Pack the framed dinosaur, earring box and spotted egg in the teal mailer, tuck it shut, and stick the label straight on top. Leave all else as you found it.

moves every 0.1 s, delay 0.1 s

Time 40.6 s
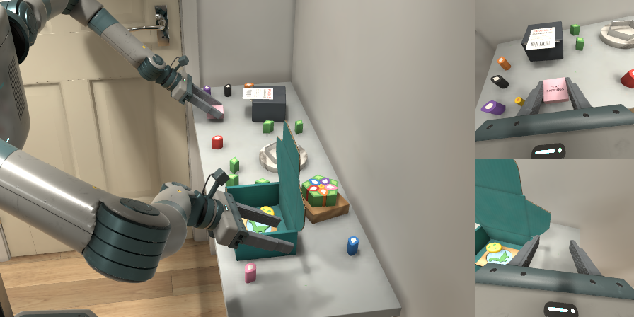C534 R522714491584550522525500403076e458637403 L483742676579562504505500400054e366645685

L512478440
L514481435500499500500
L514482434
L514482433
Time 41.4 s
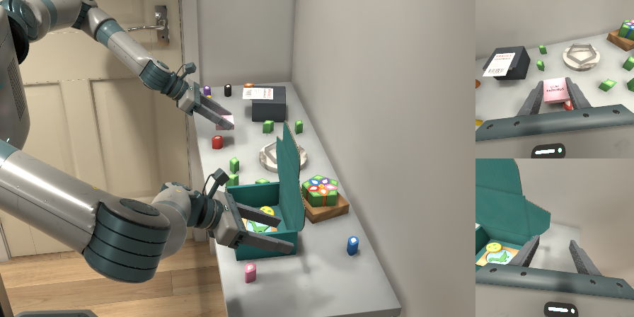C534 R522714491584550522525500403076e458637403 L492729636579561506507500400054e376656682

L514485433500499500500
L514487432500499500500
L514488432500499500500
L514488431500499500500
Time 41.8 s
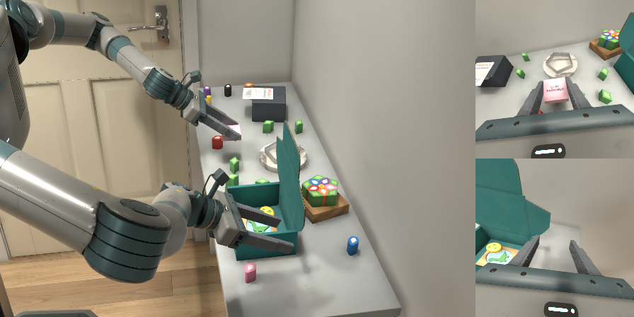C534 R522714491584550522525500403076e458637403 L497725614578562507509500400054e388670674

L514489431
L513490431500499500500
L513492431500498500500
L513493431
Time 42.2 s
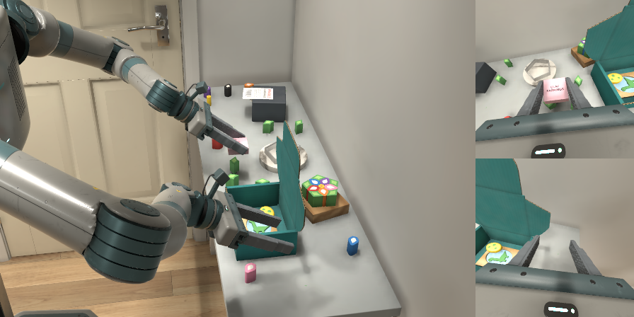C534 R522714491584550522525500403076e458637403 L502722591578562508510500400054e403685661

L513494431
L512496431500499500500
L511497431
L510499431500499500500
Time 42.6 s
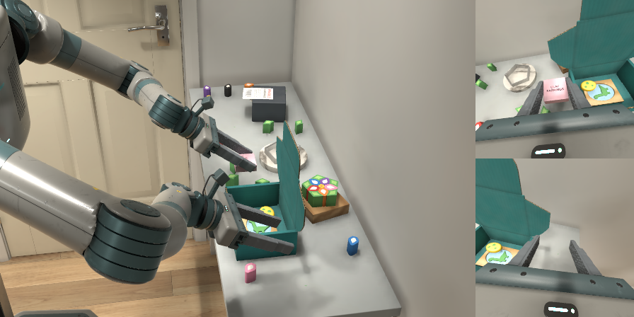C534 R522714491584550522525500403076e458637403 L507721569578562509512500401054e419695641

L510500431500499499500
L510501431
L510503431500499500500e524512431
L509504433
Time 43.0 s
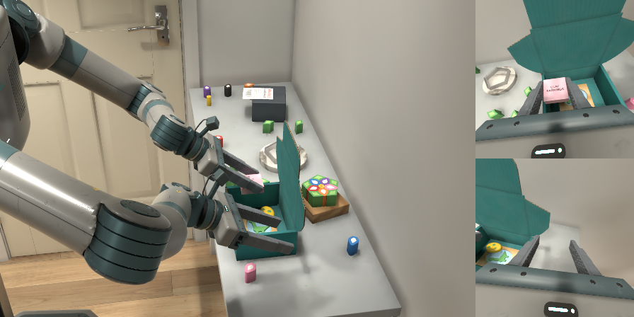C534 R522714491584550522525500403076e458637403 L511721546578561510513500401054e430701619

L507504442
L505504454
L502502472499500499500
hold
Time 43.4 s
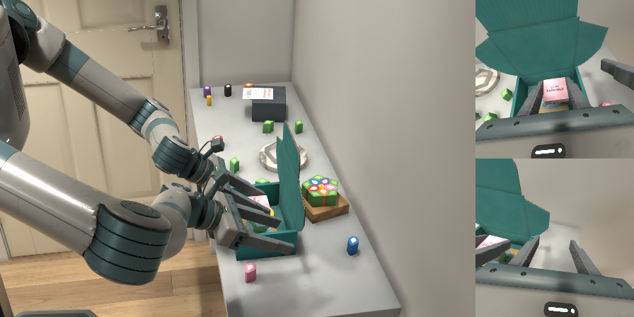C534 R522714491584550522525500403076e458637403 L513723527578562511514501401054e436703599

hold
L499499500500500500500
R499499501
hold
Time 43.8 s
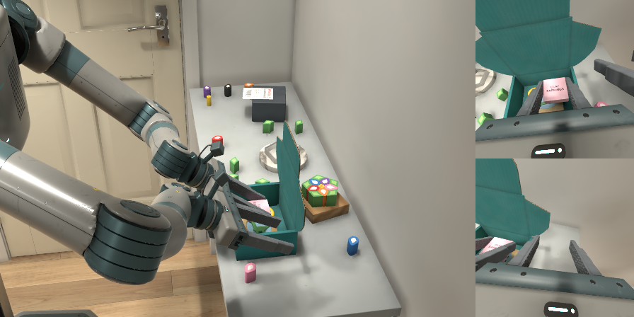C534 R522714491584550522525500403076e458637403 L513723525578562511514500401054e437704596

L501503501
L503512502
L505523503
L507532503
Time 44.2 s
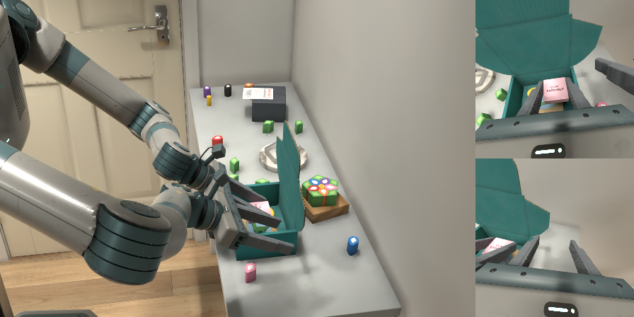C534 R522714491584550522525500403076e458637403 L514726525578562511514500401054e437704596

L506534502
L504531501
L501525501
L500519501
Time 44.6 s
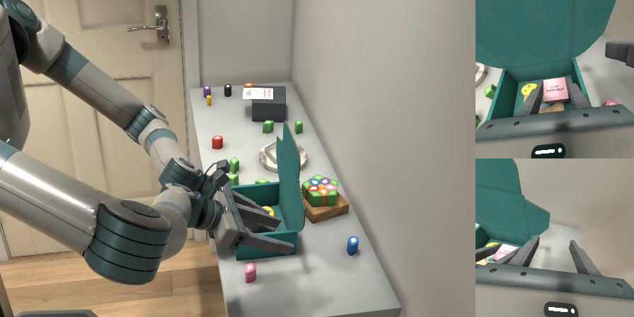C534 R522714491584550522525500403076e458637403 L516737525578562511514500401054e434706596

L499513501
hold
L499503501500500500510
L499500500500500500509
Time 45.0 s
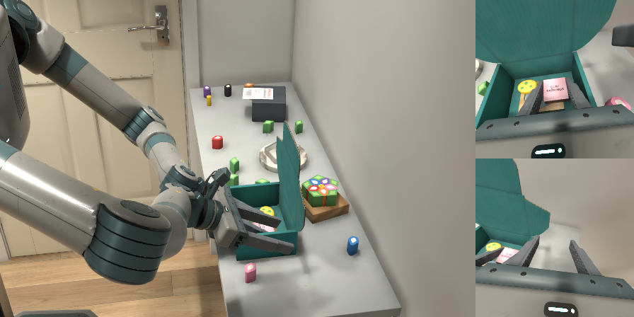C534 R522714491584550522525500403076e458637403 L516741526578562511514500401054e432708597

hold
hold
L499499501
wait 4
L499499502
hold
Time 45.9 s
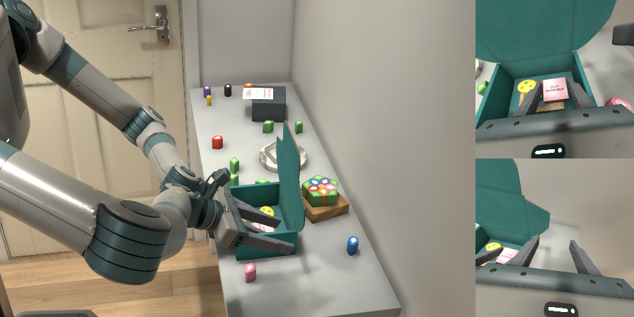C534 R522714491584550522525500403076e458637403 L516741526578562511514500401063e432708597

hold
hold
hold
R500499504499494501500 L498485500
R501499507498488503500 L497470500
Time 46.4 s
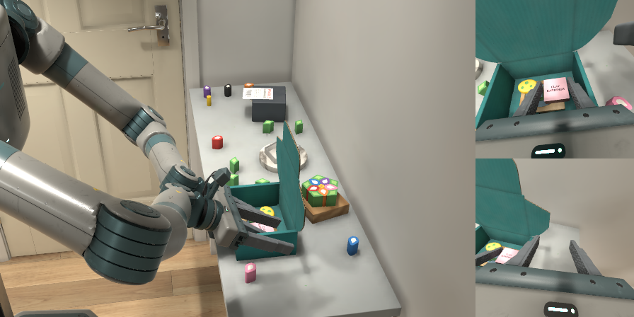C534 R522714491584550522525500403076e458637403 L516741526578562511514500401063e432708597

R502499509497482504500 L496453502
R502499510497480505500 L495446506500502500513
R501499510497479506500 L493454522500509500500
R501499511497478506500 L491468540500517501500
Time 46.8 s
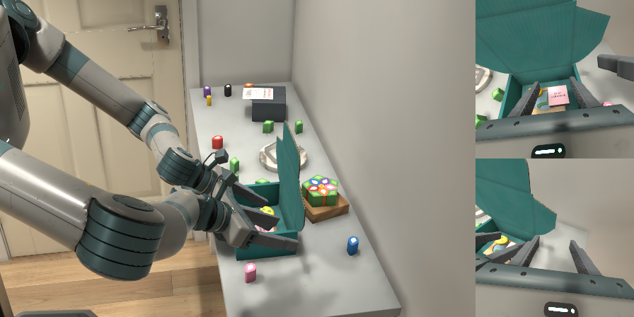C534 R523714494576555536543499410076e456632400 L515727527578562510512500401076e435704598

R501498511496478506500 L490480556501522501500e481478590
R500499512496478506500 L488485564500524501500
R500498510497479505500 L489487566500525501500
R500499507497482505500 L490488566500525501500
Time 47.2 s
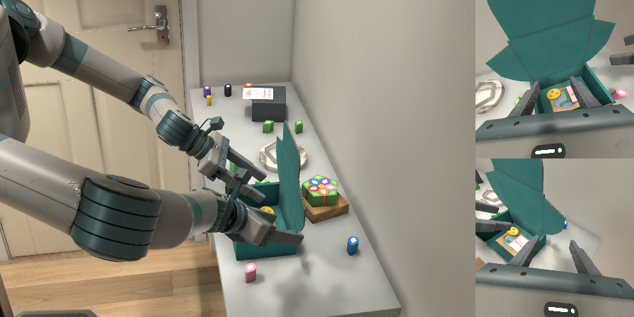C534 R524714497561561550564499423076e456624400 L512720544578563492489501401076e432697623

R500499504498487503500 L495487563500526502500
L499488559500525502500
L506487549500523501500
L510489538499520501500
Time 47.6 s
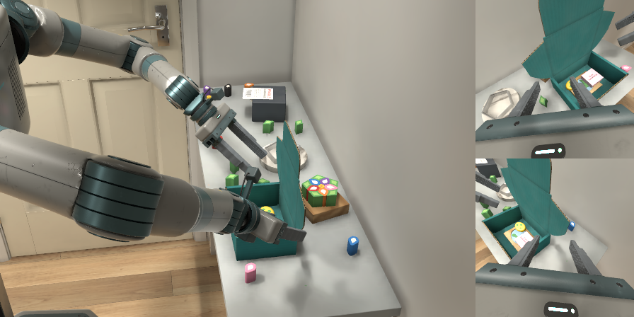C534 R524714499551564557574500433076e457618402 L511717564571564470461501408076e420680653

L509491523499514500500
hold
hold
hold
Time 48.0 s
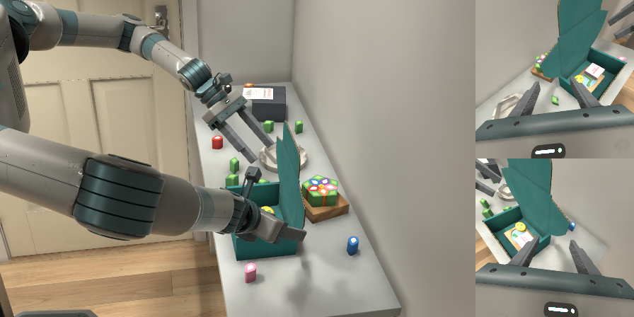C534 R524714499551564557575500433076e457617402 L514714572565564460447500415076e415668664

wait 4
R498499499 L499499499
hold
hold
R499498499
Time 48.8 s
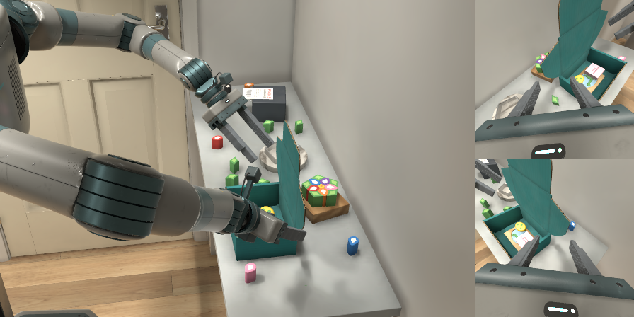C534 R524714499551564557574500433076e457617402 L514714572565564460447500415076e415668664

hold
hold
R505499506 L507499495
R511500514 L515499489
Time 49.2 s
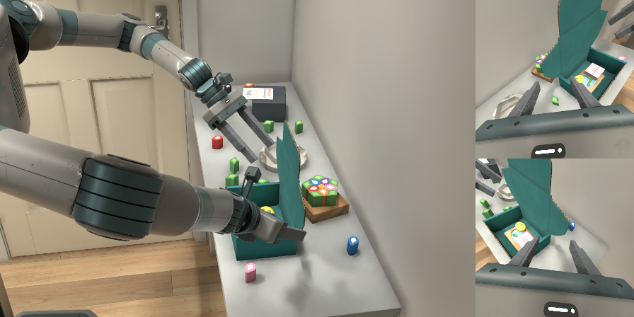C534 R524714498551564557574500433076e457617402 L514714572565564460447500415076e415668664

R519500523500501500500 L525499483
R523500528 L530500480
R521499527 L528500480
R516498523500500500480 L522499482500500500480
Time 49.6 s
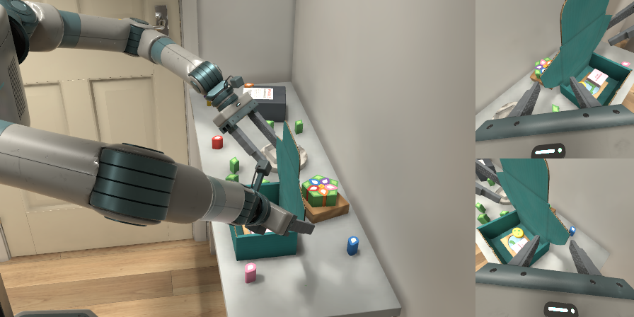C534 R531715506551564557574500433076e461617409 L522714567565564459447500415076e421669659

hold
R502498505500500500482 L504498496500500500482
R498498498 L497498500
R495499497500500500490 L494498501500500500490
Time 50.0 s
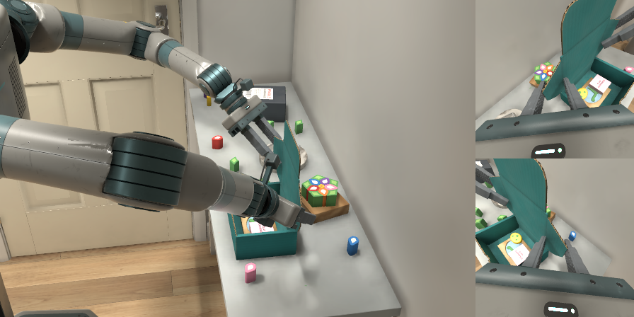C534 R534714510551565557574500433045e464617415 L527715564565564459447500415045e426670655

R493499495500501500490 L492498502500499500490
R492499496500502499490 L491499501500498500490e496507500
R490499496500504499490 L490499500500496500490
R489499497500505500490 L489499499501495500490
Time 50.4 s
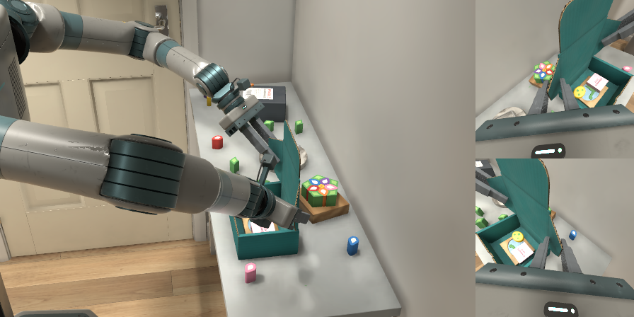C534 R532714509552564556573500432027e463617414 L524714564565564460448499415027e425670655

R488499499500507500500 L488499497501493500490
R488499501500508500500 L489499495501492500500
R489499504500511500500 L490499492500489500500
R490499507500514500495 L492499490500487500495
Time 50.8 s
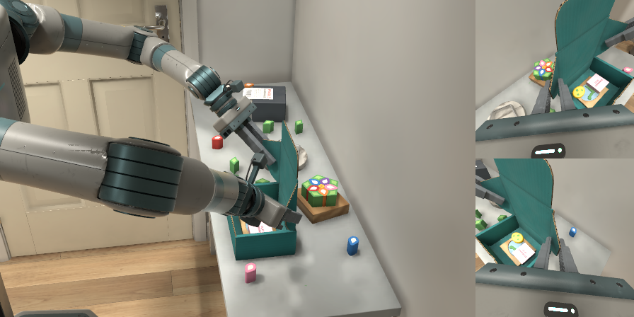C534 R528714509556564552568500426018e463617413 L521714563568565465454500411018e424673655

R491499508500516500500e507513513 L494499490500484499500
R492499507500518500500e507519512 L496499492500482499500
R494500506500520500500 L496499492500480500500
R495499506500521500500 L497499491500479500500
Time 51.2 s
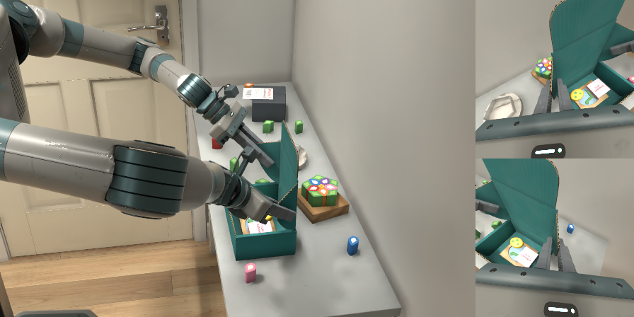C534 R526714510565565541553500415014e464620416 L519715561573565478471500404014e426679649

R495499507500521500500 L497499491500478500500
R496499507500521500500 L498499492500478499500
R496499508500520499500 L499498492500479499500
R496499508500518499500 L499498492500481500500
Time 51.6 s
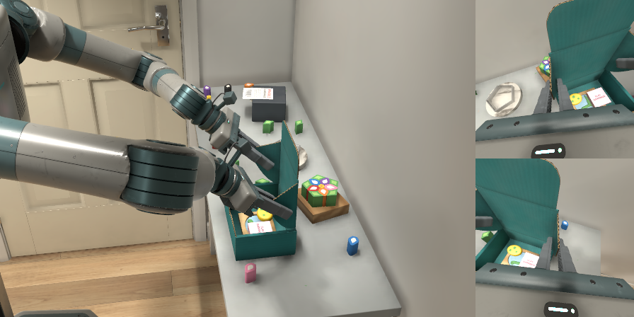C534 R525714512572565524532500405014e468624423 L519714558576565496495500400014e431686638

R497499507500515499500 L499499492500485500500
R498499505500510500500 L499499494500490500500
hold
R499499502
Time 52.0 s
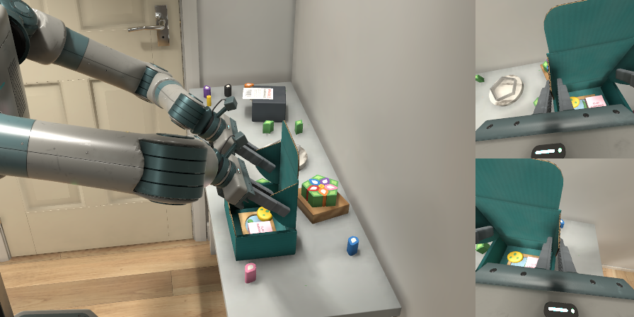C534 R525714514575564513516500401014e470627432 L519714557576565508511500401014e435690627

R499499502500501500500
hold
hold
R499499500
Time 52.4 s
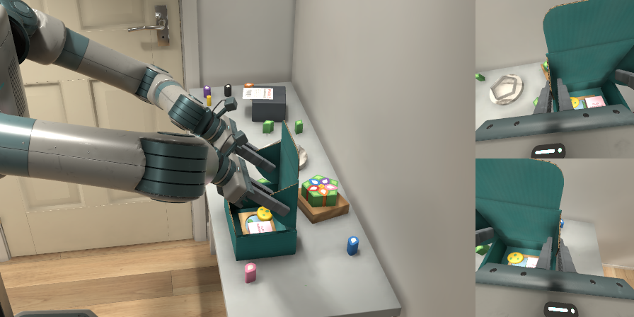C534 R525714515575565511515500401014e471627434 L519714556576565509512500401014e436691626

hold
R499499499500501500486 L499499500500499500486
R499499498500503500500 L499499501500496500500
R499499498500504500500 L499498502500495499500
hold
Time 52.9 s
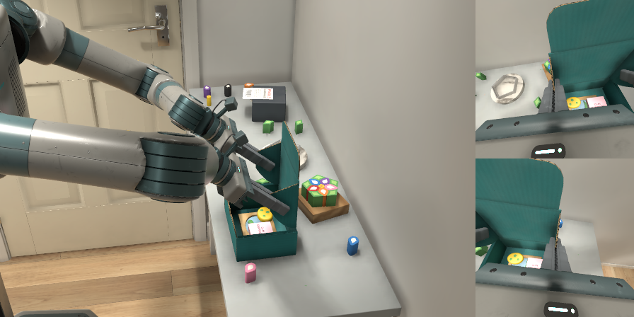C534 R525714514576565510513500401002e471627434 L519714557576565511514500401002e436691626

L499498500
hold
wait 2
R497500499501500496500 L497500499501500496500
R494501499501500491500 L495501499501500491500
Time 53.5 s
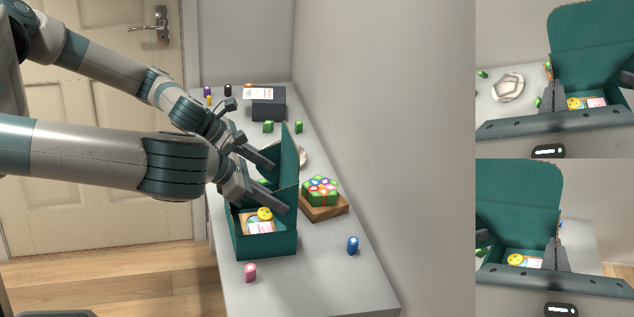C534 R525714514576564509511500401002e471628435 L519714557576564512516500401002e436691625

R491503498502500485500 L491503499502499485500
R489505498502500481500 L489504499503499480500
R488506498503500478500 L488505498503499478500
R488507498503500476500e495550505 L488507498504500476500
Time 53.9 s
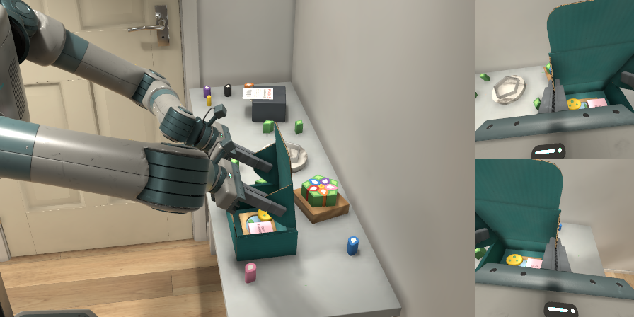C534 R523715514584553510512500401002e471635435 L517715557583553514517500401002e432695625

R488507498503500476500e490559502 L488508498504500476500
R489508498504500476500e486564501 L488509499504500476500
R489508498504501476500e482566499 L488509498503500476500
R490509498504501476500e479564500 L489510498503500476500
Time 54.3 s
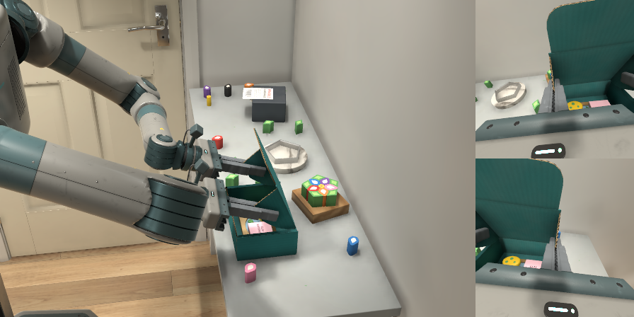C534 R519718513595529512512501401002e468652436 L514718556594529516516499401002e424702626

R491509498503501477500e478559500 L490510498503500477500
R492508498503500480500e478551500 L492509498503500480500
R494505499502500487500e484534500 L494506499502500487500
R496502499 L496503499
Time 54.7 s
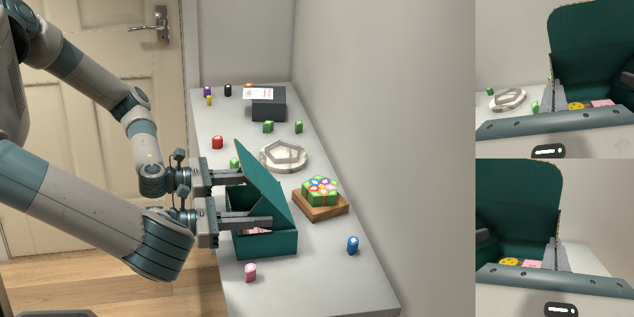C534 R517721513599503512512502401002e462672435 L511721556599503516516499401002e418708625

hold
L498500500500499499500
L499500500
hold
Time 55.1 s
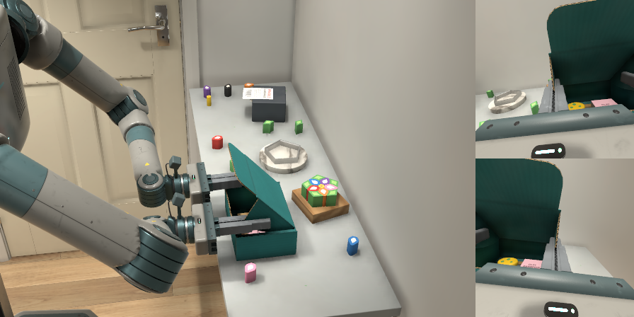C534 R516722513599497512512502401002e459676435 L510722556599497516516498401002e416709624

R499499500500500500500
R499499500500500500514
hold
hold
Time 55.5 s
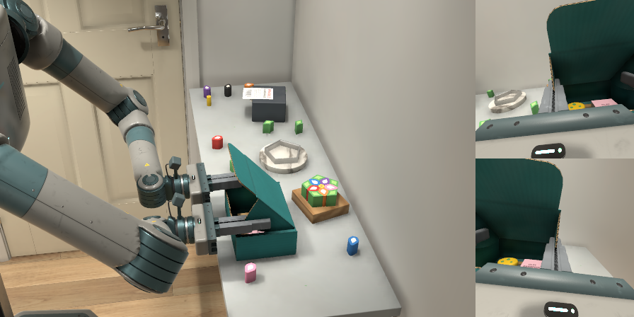C534 R516722513599497512512502401015e459676435 L510722556599497516516498401002e416709624

hold
R492499499e496507496
R478499497e487518487
R462498494e476530477
